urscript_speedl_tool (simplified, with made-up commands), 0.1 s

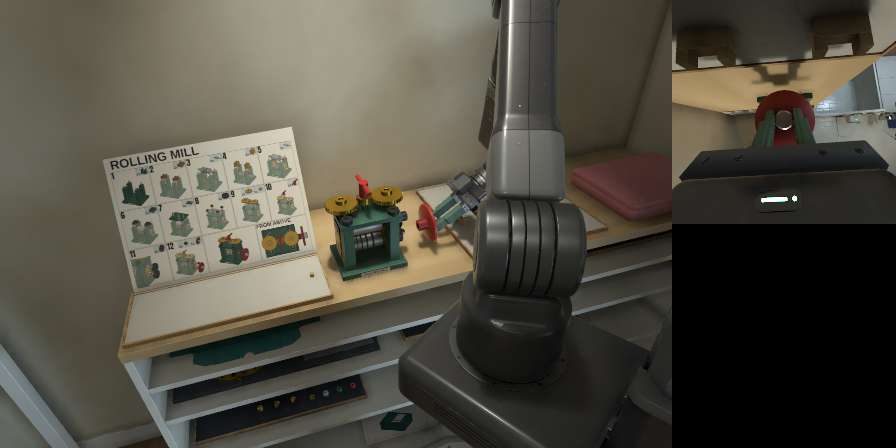R 181 567 836, -81 55 -21, 25 1 -97, 25. Camera 629, -5 55 83, 100 9 0

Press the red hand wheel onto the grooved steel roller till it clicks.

speedl(in_tool([0.007, -0.001, 0.023, 0.02, -0.06, -0.02]), a=5)
rq_move(255)
